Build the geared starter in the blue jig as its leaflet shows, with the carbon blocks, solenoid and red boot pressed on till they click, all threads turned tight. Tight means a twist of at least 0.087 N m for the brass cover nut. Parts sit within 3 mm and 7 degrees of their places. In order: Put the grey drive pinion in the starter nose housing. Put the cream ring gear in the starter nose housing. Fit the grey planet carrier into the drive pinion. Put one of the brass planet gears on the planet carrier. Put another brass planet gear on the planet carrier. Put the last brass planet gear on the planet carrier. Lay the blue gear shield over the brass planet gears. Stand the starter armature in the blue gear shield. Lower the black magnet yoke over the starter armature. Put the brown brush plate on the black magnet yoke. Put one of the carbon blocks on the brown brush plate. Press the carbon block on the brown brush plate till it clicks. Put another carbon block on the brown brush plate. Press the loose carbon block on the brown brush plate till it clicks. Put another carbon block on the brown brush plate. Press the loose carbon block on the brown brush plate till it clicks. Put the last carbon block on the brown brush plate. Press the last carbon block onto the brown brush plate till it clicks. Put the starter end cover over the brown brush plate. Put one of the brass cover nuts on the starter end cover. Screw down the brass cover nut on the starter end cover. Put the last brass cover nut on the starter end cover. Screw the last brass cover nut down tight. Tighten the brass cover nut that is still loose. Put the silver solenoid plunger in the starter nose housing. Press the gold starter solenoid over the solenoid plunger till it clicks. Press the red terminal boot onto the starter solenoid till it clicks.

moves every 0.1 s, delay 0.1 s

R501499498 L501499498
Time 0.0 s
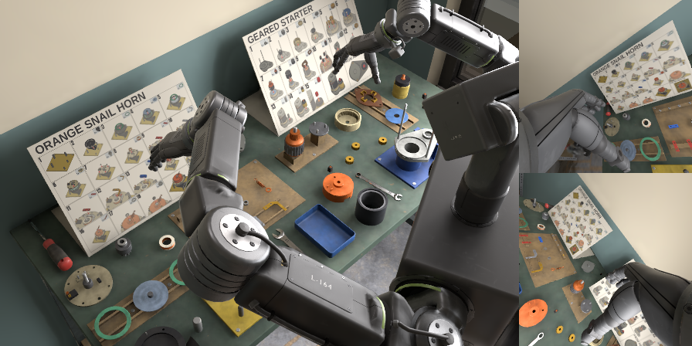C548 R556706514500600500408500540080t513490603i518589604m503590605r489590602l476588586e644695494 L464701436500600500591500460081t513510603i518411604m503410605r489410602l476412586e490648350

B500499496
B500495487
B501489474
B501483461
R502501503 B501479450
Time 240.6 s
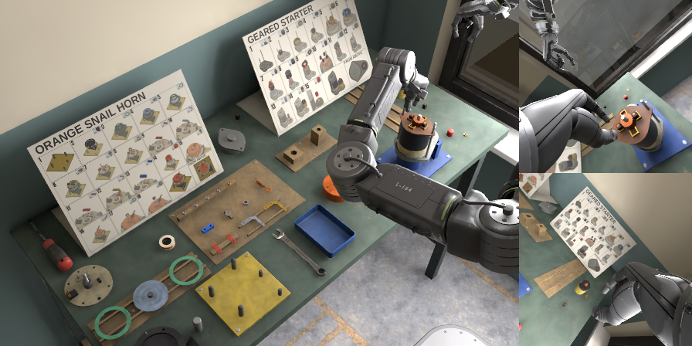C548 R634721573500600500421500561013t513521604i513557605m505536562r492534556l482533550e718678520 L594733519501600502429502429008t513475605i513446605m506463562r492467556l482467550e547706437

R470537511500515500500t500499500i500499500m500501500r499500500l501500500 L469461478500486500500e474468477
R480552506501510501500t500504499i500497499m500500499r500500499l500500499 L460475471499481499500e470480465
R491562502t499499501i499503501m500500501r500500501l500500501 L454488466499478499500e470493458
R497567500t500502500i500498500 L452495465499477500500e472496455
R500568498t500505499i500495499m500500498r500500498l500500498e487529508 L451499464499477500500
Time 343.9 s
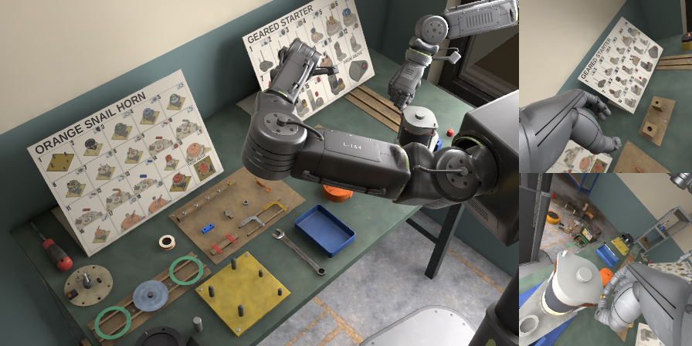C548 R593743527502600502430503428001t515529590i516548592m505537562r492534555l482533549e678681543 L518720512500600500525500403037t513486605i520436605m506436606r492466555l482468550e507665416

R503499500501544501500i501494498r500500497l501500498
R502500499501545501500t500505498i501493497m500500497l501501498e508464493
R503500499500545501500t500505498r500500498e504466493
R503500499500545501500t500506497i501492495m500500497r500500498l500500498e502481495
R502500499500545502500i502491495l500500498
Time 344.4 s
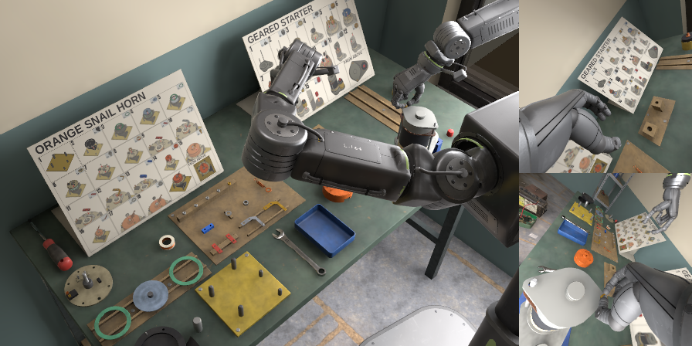C548 R593743527503600502401503486000t514530590i516549592m505537558r492534551l483533546e682669541 L518720512500600500525500403037t513486605i520436605m506436606r492466555l482468550e507666416

R502500499501546502500t501507497i502490494m500500497r500501498
R502500499501547502500i502489494
R501499499502547502500
R501499499502546502500t502508497i499489493m500501498r499501498l500501499e476507504
R501500499502546502500e466501502
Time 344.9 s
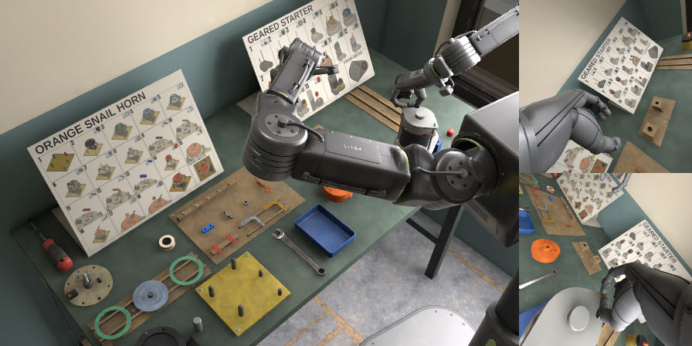C548 R593743527503600501411502545000t513531589i521547592m505537555r492534550l482533545e681673542 L519720512500600500525500403037t513486605i520436605m506436606r492466555l482468550e507666416

R501500499501546501500e459489499
R501500499501546501500e450478493
R501500500502542500500t505508496i496490493r500501499l500501499e449472489
R501500500502529500500e462476489
R502500501t504506498i497493496e479483492
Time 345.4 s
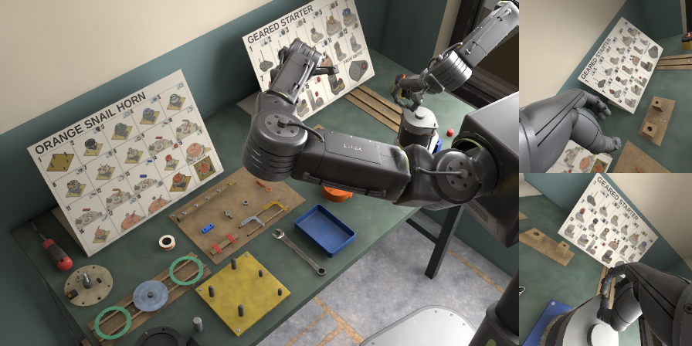C548 R593743527501600501459500591000t514530590i517548592m505538553r491536548l482535543e661665540 L518720512500600500525500403037t513486605i520436605m506436606r492466555l482468550e507666416

Rt499502499i503497498r500499500l500499501e491489495
R503500500500495500500t497500500i505499500r500499501l500499501e500490497
R502500501500475499500t496499500i503500500e518492500
R502500501499456499500t498498500i502502500
R502500501499444499500t499497500i502503499
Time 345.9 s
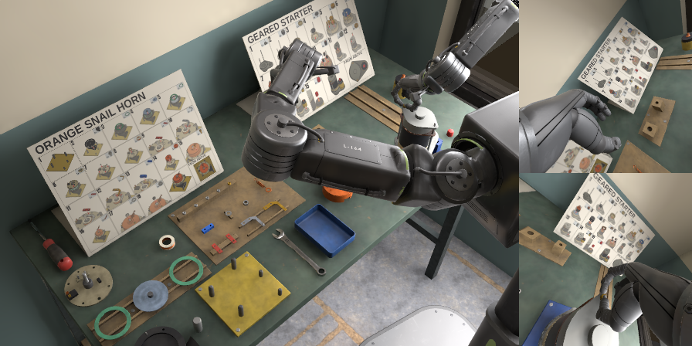C548 R593743527502600501443500582001t512529590i522548592m505538553r491535548l481534544e664661539 L518720512500600500525500403037t513486605i520436605m506436606r492466555l482468550e507666416

R502499501499439500500t501494501i500507500m500499503r500500502l501499502e550507504
R501499500499439500500i496506500m500499506r500498503e543511503
R501499500499440500500t502497501i495504501m500499506r500499505l501498503e532512502
R499499500499445501500i495502500m500500505l500499504e515501499
R498498501499450502500i496500500m500500504l500500503e509509502
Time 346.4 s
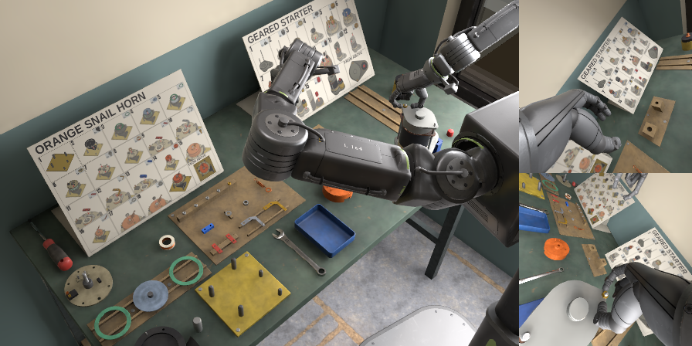C548 R594744527504600501401504509009t514524591i518555592m505536559r492534553l482532547e680664540 L519720512500600500525500403037t513486605i520436605m506436606r492466555l482468550e507666416

R496497501499452502500r500500502l500500502e508531507
R497497500499448501500i498500500r500500502e505551511
R500498498498443501500t500501500i499499500l500500501
R501498497497439501500t500504498i500496498r500501500e481542507
R501499496497445501500t500501500i500499500r500500501 Le500500501
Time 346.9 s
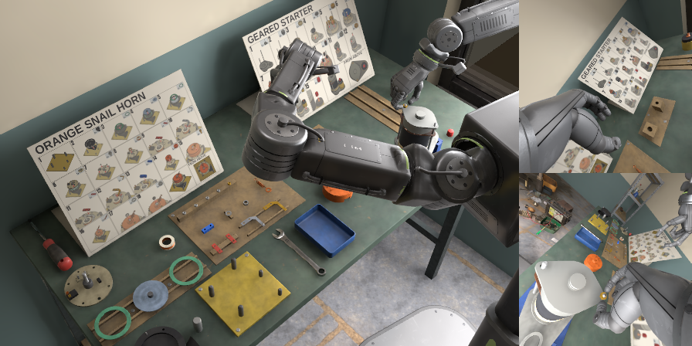C548 R593743528503600503422504437008t514525590i515554592m505536562r492534555l482533550e680679543 L519720512500600500525500403037t513486605i520436605m506436606r492466555l482468550e507666416

R500498496498463501500t500504498i500496498m500500499r500500499l501500500
Rt501507497i501493497m500500497r500500497l501500498
R501500499500494500500t500500501i500501501m500500501r500500501l501500500
Rr500500501l500500501
Rt500496502m500500502l500500501
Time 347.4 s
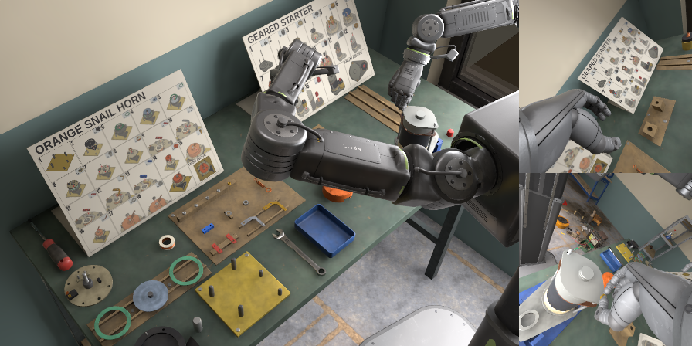C548 R593743527501600501447502415003t515528590i515552591m505536562r492534555l482533550e674682543 L519720512500600500525500403037t513486605i520436605m506436606r492466555l482468550e507666416

Rt500500501i500499501
R501499499500494500500t500505500i500495500
R501499499500488500500i500494500
R501499499500488500500i501494500
R501500500500495500500t500499499i500498499
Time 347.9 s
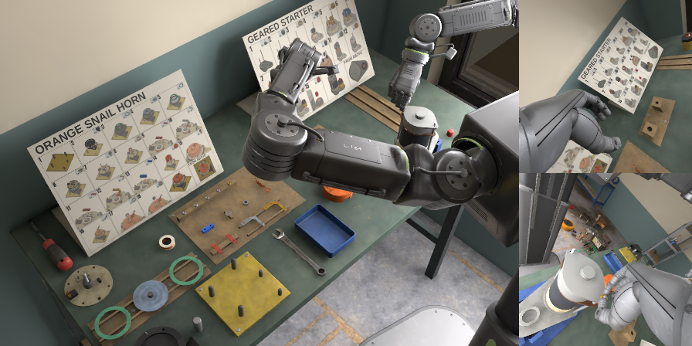C548 R593743527501600501454502411000t514530591i515549593m505536562r492534555l482533550e673683544 L518720512500600500525500403037t513486605i520436605m506436606r492466555l482468550e507666416

R501500499500510500500t500502498i501496497
R502500500500526500500t501506496i502493495m500500498r500500498l500500498
R503500500501538500500t501510495i502490494m500500497l501500498
R503499500501543501500r500500497e526483497
R503500500501545501500m500500497l501500498
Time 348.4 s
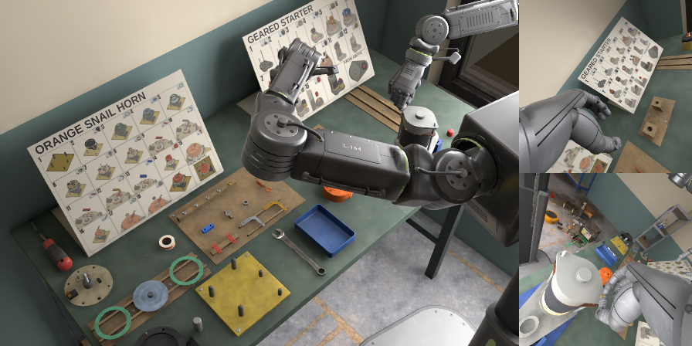C548 R593743527502600502427503432000t514530590i515548592m505536560r492534553l483533548e679681543 L518720512500600500525500403037t513486605i520436605m506436606r492466555l482468550e507666416

R502500500501546501500m500500497r500500498e513467494
R502500500500546501500i502489494r500500498l500500498
R503500499500546501500m500500497r500500498l500500498e503472494
R503500499500545502500
R503500499500545502500m500500497r500500498l500500498
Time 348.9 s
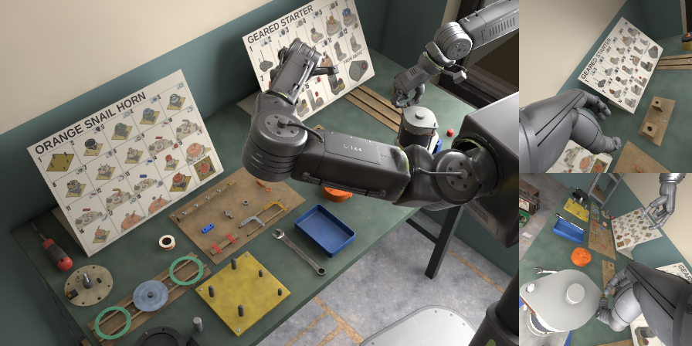C548 R593743527503600502401503486000t514530590i515549592m505536556r492534551l482533546e682669541 L518720512500600500525500403037t513486605i520436605m506436606r492466555l482468550e507666416

R502500499501546502500
R502500499501547502500
R502500499502547502500m500501499r500501498l500501499
R502500500501546502500e473506503
R501500499501546501500e463496501
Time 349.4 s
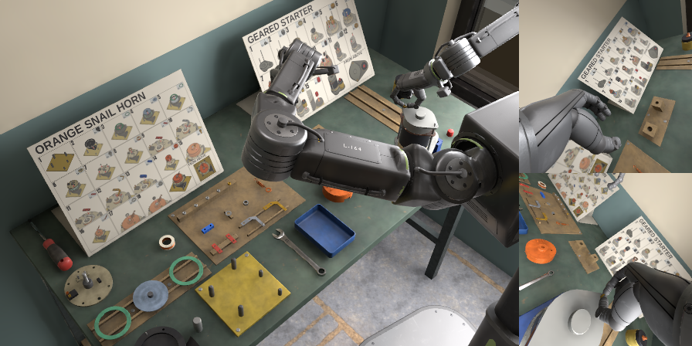C548 R593743527502600501414502551000t515530590i515549592m505537553r492534548l482533544e680673542 L518720512500600500525500403037t513486605i520436605m506436606r492466555l482468550e507666416

R502500499501545501500e455483496
R502500500502534501500e461479494
R502500500502520500500t501507497i502490495r500501500l500501500e474481494
Rt501503499i501496498e486486495
R502500500500501500500t500499500i500501500r500499500l500499500e494489496
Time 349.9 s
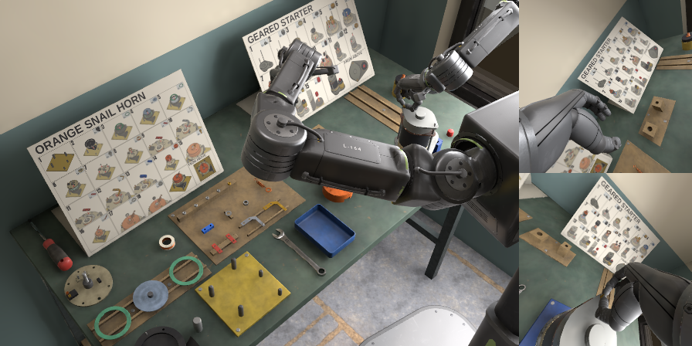C548 R593743527502600502449499586000t515530590i516548592m505537553r492535548l482534543e665666540 L518720512500600500525500403037t513486605i520436605m506436606r492466555l482468550e507666416

R502500501499483500500i499502500r500499500l500499500e512491498
R502500501499463499500t499498500i499503500
R502500501499447499500t500497500i499503500e539494499
R502500501499441499500t499495500i499505500e542499500
R501499500499441500500t500495500m500499504r500500502l500500502e535506500
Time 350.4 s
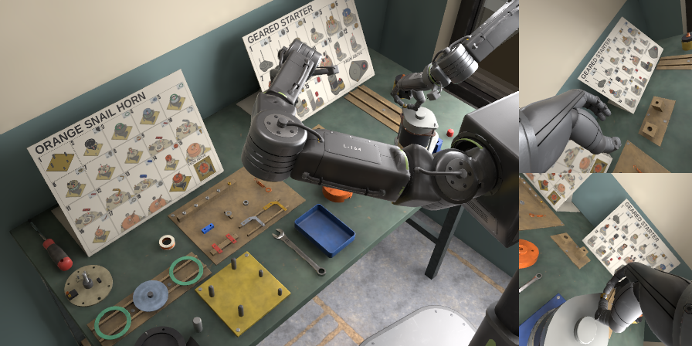C548 R593743527503600501419502558004t514528590i515551592m505537553r492534548l482533543e671663540 L518720512500600500525500403037t513486605i520436605m506436606r492466555l482468550e507666416

R500499500499445501500t500497501m500499506r500501504l501500503e523504500
R499498500499448501500i500501499m500499507r500500504l501499505e510500499
R498497501499452502500m500500505e508515503
R497497501499454502500m500500504r500500502l500500503e509536508
R498498500498452501500l500500502
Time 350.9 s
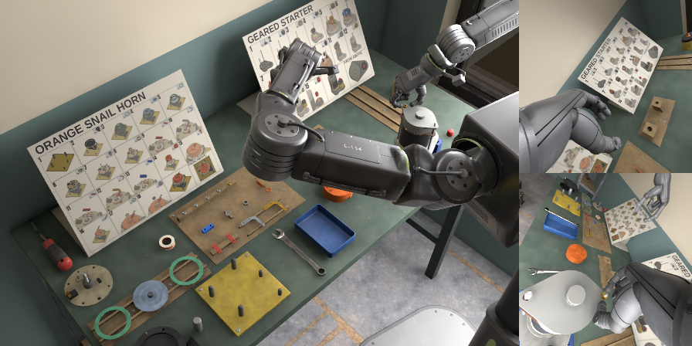C548 R593743528503600502403504477009t514524591i515555591m505536561r492534552l482532548e681668541 L518720512500600500525500403037t513486605i520436605m506436606r492466555l482468550e507666416

R500499499498447501500r500500502
R501499498498441501500t500501500i500499500r500499503l500500501
R500499496498438501500t501505498i501496498m500501499r500500501l500501500e467527504
R500499496498448501500t500502499i500499499m500501500r500500501 Le500500501
R500499497498468500500t501505498i501496498m500500499r499500499l500500499
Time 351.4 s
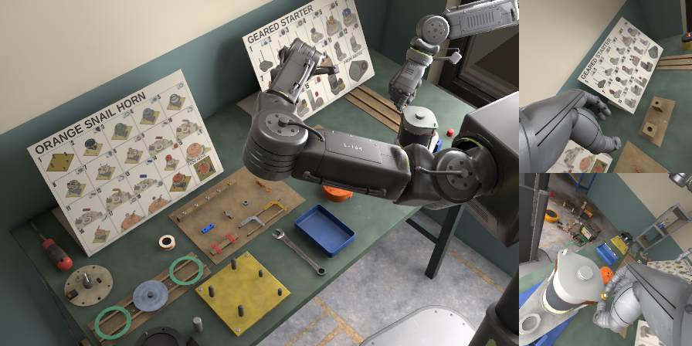C548 R593743527501600502450502414005t515527590i515553590m505537562r492534555l482533549e673683543 L519720512500600500525500403037t513486605i520436605m506436606r492466555l482468550e507667416

Rt501507498i501494498m500500497r500500497l500500498
R502500499t501508497i501492497
R502499499501499500500t499497502i499502502m500500502r500500502l500500501
Rt499495502i499504503m500500502r500500502
Rt500497501i500502502m500500503r500500503
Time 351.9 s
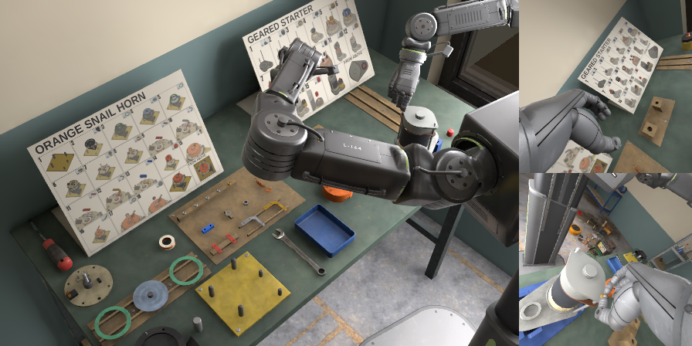C548 R593743527501600501461501408003t515528590i515551591m505536561r492534554l482533549e670683543 L518720512500600500525500403037t513486605i520436605m506436606r492466555l482468550e507666416

R501500500500502500500t501504498i501495498m500500499r500500499l501500500
R501500500500504500500t501510496i502490496m500500497r500500497l501500498
R501500500500505500500t500504500i500496500m500500501r500500501l500500501
R501499499501506500500t499499501i499501501l500500501
R502500499501517500500t500503499i500498499m500500501r500500501l500500501
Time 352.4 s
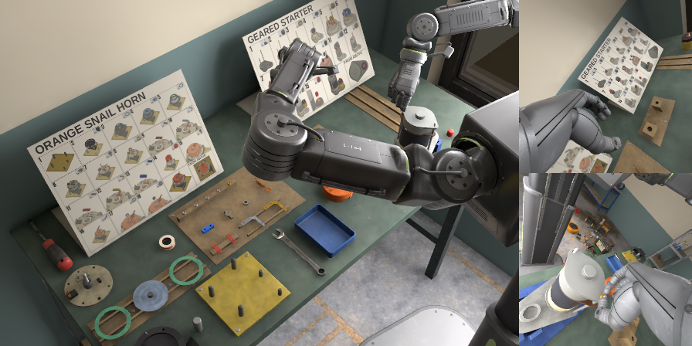C548 R593743527502600501457502410000t515530590i516549591m505536561r492534554l482533549e671683543 L518720512500600500525500403037t513486605i520436605m506436606r492466555l482468550e507666416

R502500500501530500500t501507497i501494497m500500498r500500498l500500498
R502500500500539501500t501503499i501497499
R502500500500544501500m500500497r500500497
R502500500501545501500i501496498l500500498e520475495
R502500499501546501500t501505498i501494497m500500498
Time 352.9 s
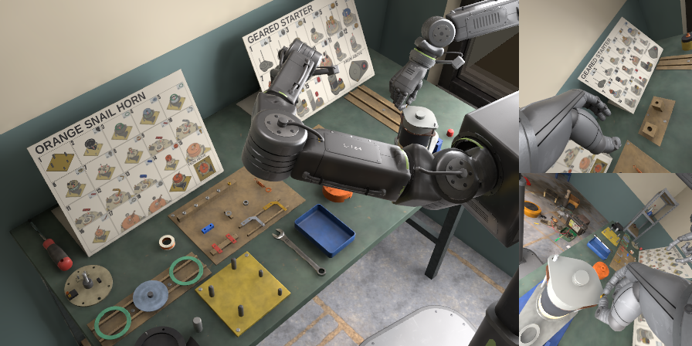C548 R593743527503600502416503445000t515530589i516549591m506536559r492534552l482533547e681677543 L518720512500600500525500403037t513486605i520436605m506436606r492466555l482468550e507666416

R502500499501546501500m500500498r500501498l501501498e506469494
R502500499500545502500t501506498i501493497m500500498
R502500498500545502500i501492496m500500498l500501498
R502500498501545502500t501507497m500500498r499501498
R501500499501546502500i501491495
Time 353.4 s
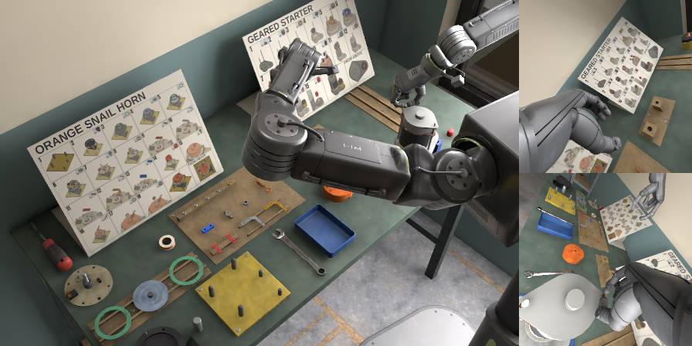C548 R593743527503600501400503509000t515531589i516549591m506536556r492535550l482534545e682669541 L518720512500600500525500403037t513486605i520436605m506436606r492466555l482468550e507666416

R501500499501547502500t501508496i501490494m500501498l500501499
R501500499501547502500r500501498l500501499
R501500499502546502500e470505503
R501500500502546501500e461492500
R501500500502543501500e454480495
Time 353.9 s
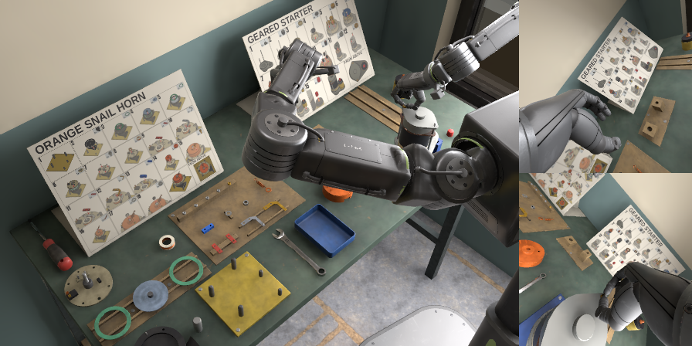C548 R593743527502600501428501569000t515531590i515549591m506537554r491536547l482535543e674673542 L518720512500600500525500403037t513486605i520436605m506436606r492466555l482468550e507666416

R501500500501532500500e463479494
R501500500501518500500t501506497i502492496m500500499e476482494
Rt501502499i501497499e487486495
R502500500500498500500t501500500i500501500m500500501
R502500501500479499500t500499500i499502500m500500501e515492499
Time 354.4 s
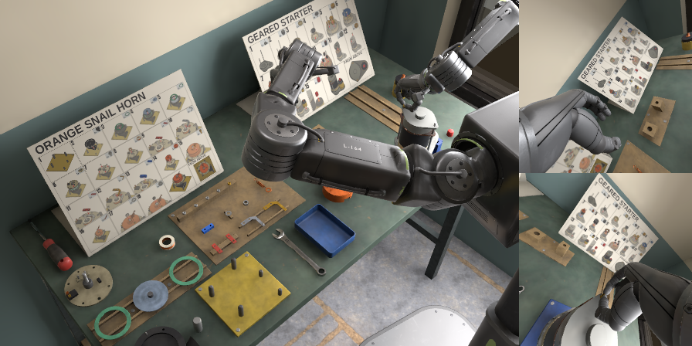C548 R593743527502600501450500586001t515530590i516549591m506537553r492536547l482535543e664665540 L518720512500600500525500403037t513486605i520436605m506436606r492466555l482468550e507666416

R502500501500459499500t500498500i499503500
R502500501499445499500t499497500i499503500e541493499
R502500501499440500500t500496500i500504500e541500499
R501499501499441500500t500497500e534506500
R500499500499444500500i500502500m500499504r500499504l501498502e519501499
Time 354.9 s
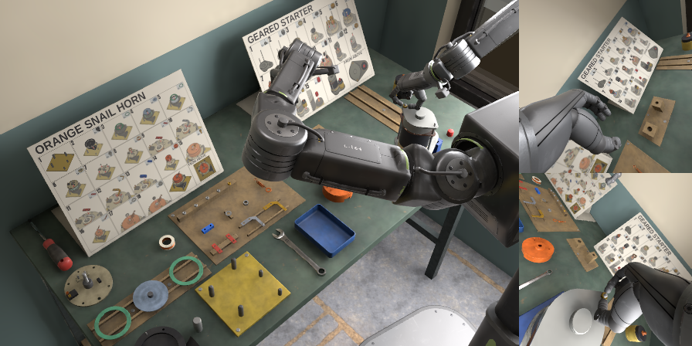C548 R594744527503600501408503540006t515526589i515553591m506537554r492536547l482535543e675663540 L519720512500600500525500403037t513486605i520436605m506436606r492466555l482468550e507666416

R499498500499448501500t500499501m500499506r500499503l500499502e510504500
R497497501499452502500t500499501m500499506r500497504l500498505e509523505
R497497500498454502500m500500504r500498503
R499498499498450501500r500499503
R500499498498445500500t500501500i500499500m500500502r500500504l501500502
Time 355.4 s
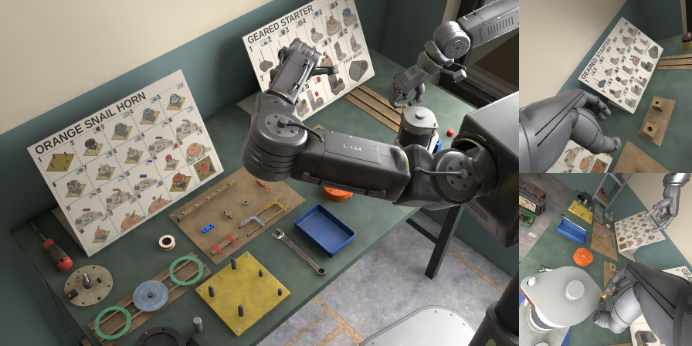C548 R593743528503600502408504461008t515525590i515555591m506536561r492533553l482533548e682673542 L518720512500600500525500403037t513486605i520436605m506436606r492466555l482468550e507666416

R500499498498440500500t500502499
R500499497497439500500t500501500e465528504
R500499496498454501500t500502499i500498499
R500499497498474501500t500505498i501495498m500500498r500501498l500500499
Rt501509496i502491496m500500497r500500497l500500498
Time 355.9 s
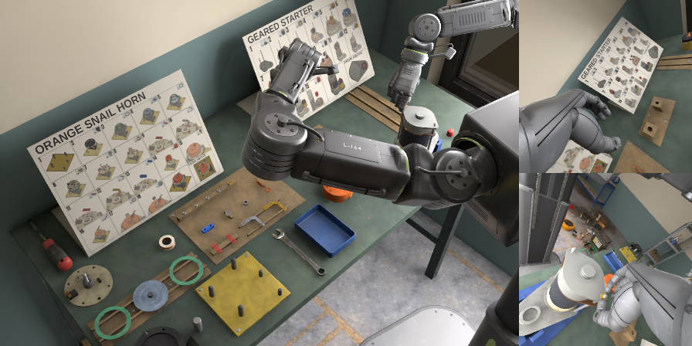C548 R592743527501600501458501409004t515527589i515552590m506536562r492533555l482533550e671684544 L518720512500600500525500403037t513486605i520436605m506436606r492466555l482468550e507666416

Rt500498501i500501501m500501500r500501500l500500501
Rr500500502
R502499499501500500500i498505503m500500502r500500502
Ri499502501
hold
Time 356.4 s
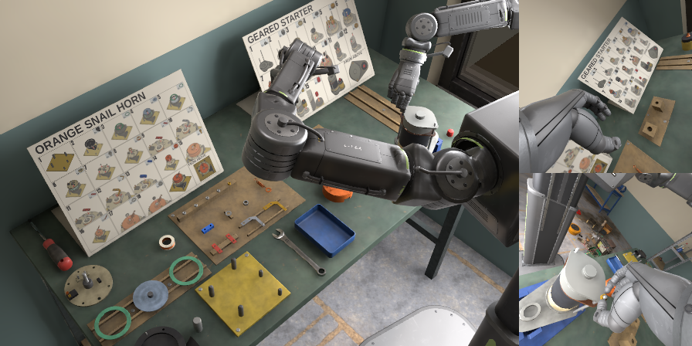C548 R593743527501600501460502408007t515526590i515553592m506537562r492534556l482533550e671684544 L518720512500600500525500403037t513486605i520436605m506436606r492466555l482468550e507666416

R501500500500501500500t500505500i501495500
R501500499500504500500
R501500499500506500500i501495500
R501499499501506500500t500503500i501495500
R501499499501510500500t500498499i500499499
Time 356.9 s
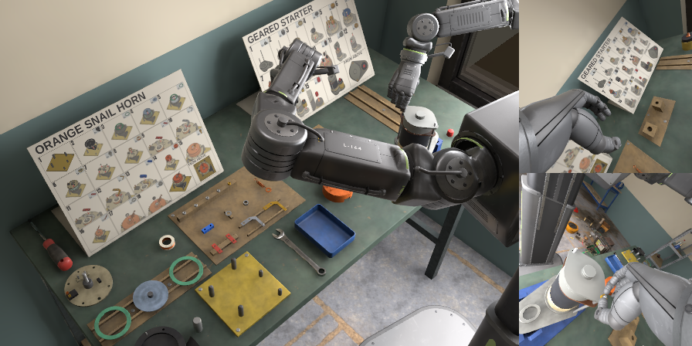C548 R593743527501600501456502410001t515529591i516549592m506536562r492534556l482533550e672684544 L518720512500600500525500403037t513486605i520436605m506436606r492466555l482468550e507666416

R502500499501521500500t500502498i500496497m500500499r500500499l500500499e514492499
R502500499500533501500m500500498r500500498l500500498
R502499500500541501500t501504498i501496498m500500497r500500497
R502499500501544501500t501505498i501495498l500500498e522477496
R502500500501545501500i501494498m500500497r500500498l501500498
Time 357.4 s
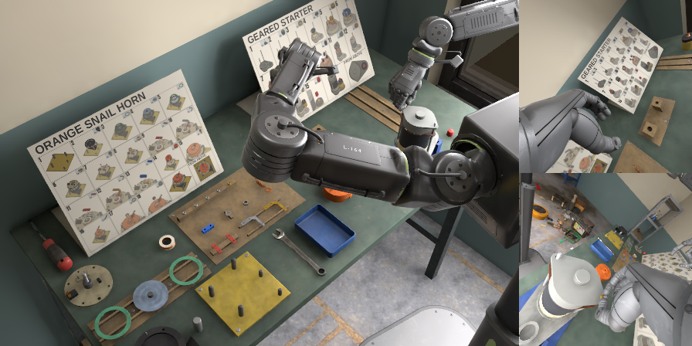C548 R593743527502600502424503434001t514529589i516548591m506536560r492534553l482533549e678681543 L518720512500600500525500403037t513486605i520436605m506436606r492466555l482468550e507667416

R502500500501546501500t501505499i501493497r500500498
R503500499500546501500i501492496m500500498r500500498l501500498e503471494
R503500499500545502500t501506498m500500498r500500498e504487497
R502500499500545502500t501507497i502490495m500500498l500500498
R502500499501546502500
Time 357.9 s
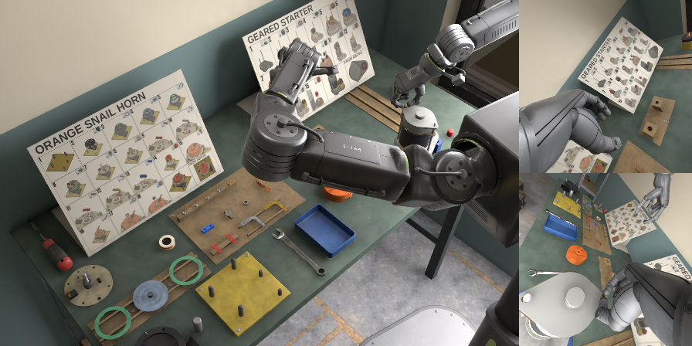C548 R593743527503600501400503502000t515530589i515549592m506536556r492534550l483533546e683669541 L518720512500600500525500403037t513486605i520436605m506436606r492466555l482468550e507666416

R502500499502546502500t501508497i502489494m500500498r500501498
R501500499502547502500e483513505
R501500499502546502500i502488493m500501498l500501499e472505503
R501500499501546502500e464500501
R501500499501546501500t501508496r500501499l500501499e457489498
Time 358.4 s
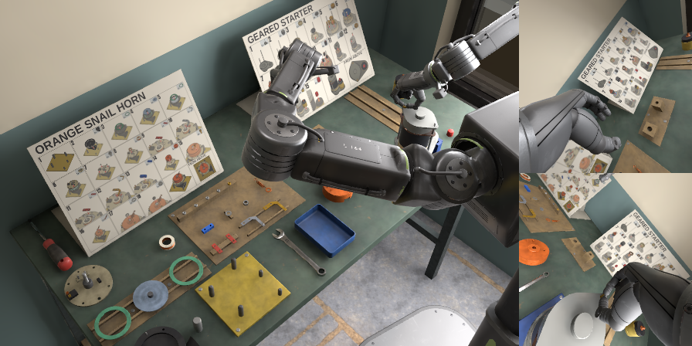C548 R593743527502600501419501559000t515530590i515548592m506537554r492534549l482533544e678673542 L518720512500600500525500403037t513486605i520436605m506436606r492466555l482468550e507666416

R502500499501541501500e456482494
R502500500502527500500e466482493
R502500500501514500500t500505498i501493496e480484494
Rt500501500i500499500
R502500500500493500500t500499500i500501500e501490497
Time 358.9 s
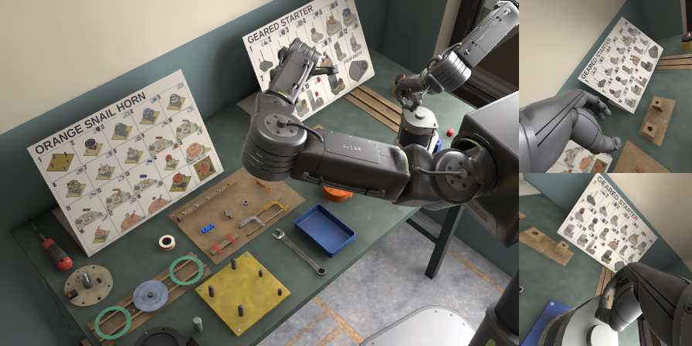C548 R593743527502600501452500588000t515530590i515548592m506537553r492535548l482534544e664667541 L518720512500600500525500403037t513486605i520436605m506436606r492466555l482468550e507666416

R502500501500473499500t500498500i500502500
R502500501500454499500t500497500i500503500e536493500
R502500501499443499500t500497500i500503500
R502500500499440500500t500495501i499505500m500499503r500499502l500500501e540499499
R501499500498441500500i499504499m500500505r500498503l501498502e533506500
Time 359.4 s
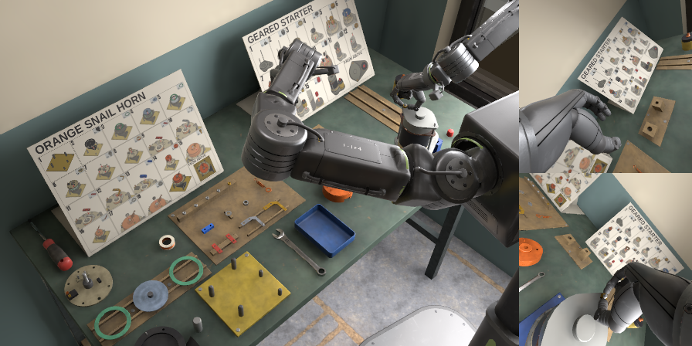C548 R593744527503600501415502553005t515527590i515552592m506537554r492535548l482534544e672664540 L518720512500600500525500403037t513486605i520436605m506436606r492466555l482468550e507666416

R500499500498444500500t500498500m500499506r500499505l500499504e518500499
R498498501499448501500m500500505e507503500
R497497501499453502500m500500504r500500503l500500503e507523505
R497497500499453502500
R499498499498448501500t500500501r500500502
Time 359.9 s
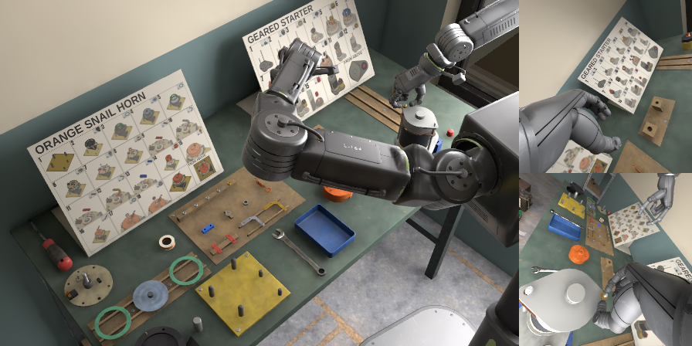C548 R593743528503600503404504472009t515524590i514555592m506537561r492534554l482533548e681670541 L518720512500600500525500403037t513486605i520436605m506436606r492466555l482468550e507666416

R500499498498442501500l500500502
R500499497497439500500t500503500i501496499l500500501
R500499496497444500500t500501500i500499500l500500501
R500499497498462501500t500504498i501496498e474512501
R501499497t500499500i500500501 Le500500501
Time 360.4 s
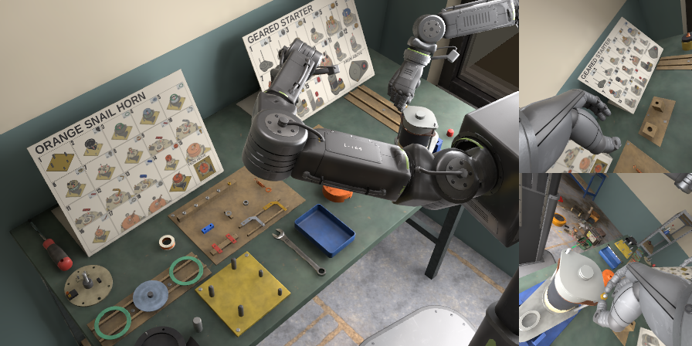C548 R592743527502600501452502412006t515526590i515553591m506537562r492534555l482533550e673684544 L518720512500600500525500403037t513486605i520436605m506436606r492466555l482468550e507666416

R502499499500493500500t500502499i500496499e494500500
Rt501506498i501494498m500500497r500500498l500500498
Rt500500501i500501500m499500501r500500501l500500501
Rt500498501l500500501
Ri499502502
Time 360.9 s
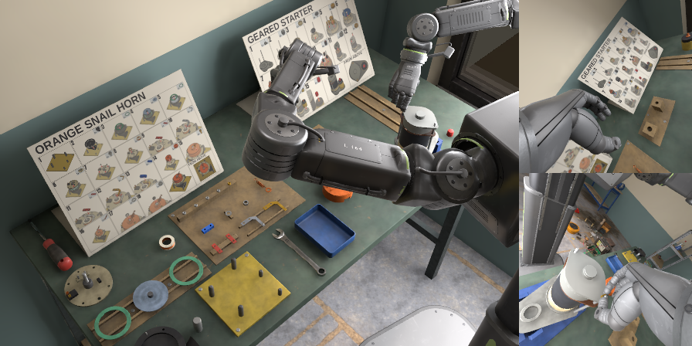C548 R593743527502600501458502409002t515529589i515550590m505537561r492534555l482533549e671684544 L519720512500600500525500403037t513486605i520436605m506436606r492466555l482468550e507666416

R500499499500503500500t500503499i500496499m500500499r500500499l500500499
R501499499500506500500t500501500i500500501m501500500r500500499l500500499
R501499500500507500500t500505500i501495500r499500500
R501500500501506500500m500500501l500500501
R501500499501514501500i501495500r500500501
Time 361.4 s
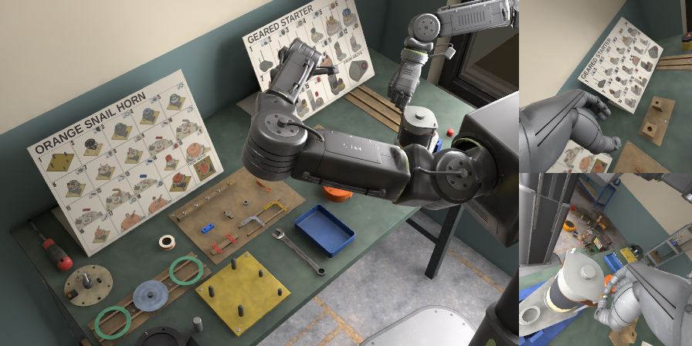C548 R593743527502600501452502412001t515529590i515549592m506537562r492534555l482533549e672683544 L518720512500600500525500403037t513486605i520436605m506436606r492466555l482468550e507666416

R502500499501526501500t500499500i500498499
R503500500500538501500t500503498i500496497m500500499r500500499l501500499e524488498
R503500500500543501500m500500497r500500498l501500498
R502500500501545501500t501505498i501494497r500500497
R502500500501546501500t501505498i501493497m500500497l500500498e508464493
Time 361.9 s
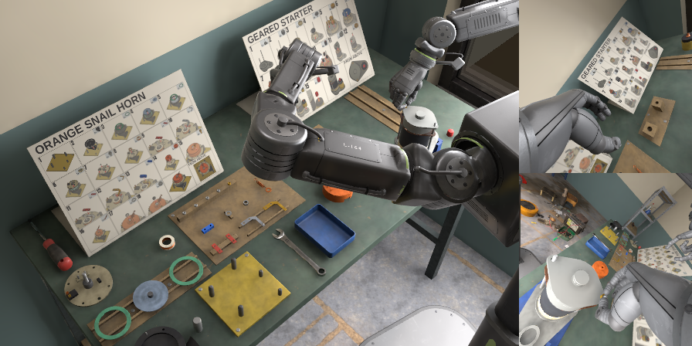C548 R593743527502600502415503447000t515530590i515549592m505537560r492534554l482533549e681677543 L518720512500600500525500403037t513486605i520436605m506436606r492466555l482468550e507666416

R502500499501546501500m500500497r500500498l500500498e503464493
R503500499500545501500t501506498i502492496r500500498e502478495
R502500498500545501500t501507497i502491495m500500497r500500498l501500498
R502500499500546502500i502490495r500500498
R501500499501546502500
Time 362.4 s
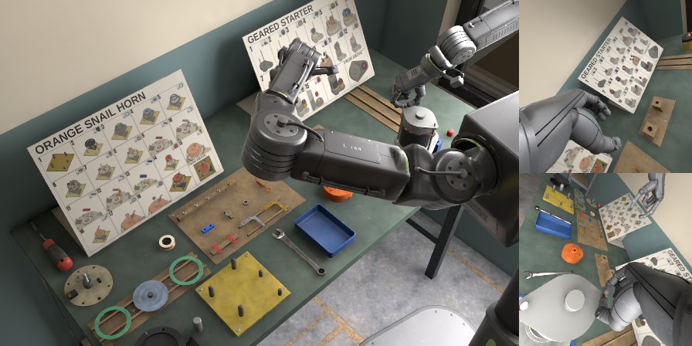C548 R593743527503600501400503504000t515530590i516549592m505537556r492534551l482533546e682669541 L518720512500600500525500403037t513486605i520436605m506436606r492466555l482468550e507666416

R501499499502546502500t501508497i501489494m500500498r500500498l500501498
R501500499502546502500e477512504
R501500499502547502500t501509496i502489493m500501498r500501498e469503503
R501500499502546501500e458490499
R501500499501546501500e452476494
